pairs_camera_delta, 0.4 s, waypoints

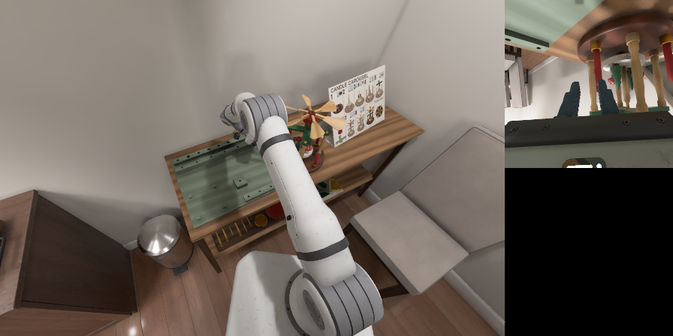R 88 -99 897, 79 51 33, 25 -77 59, 26. Camera 776, 0 -61 -79

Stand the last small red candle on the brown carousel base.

position x=-50 y=-8 z=-29 rotation rx=+0.1 ry=-0.2 rz=-0.2
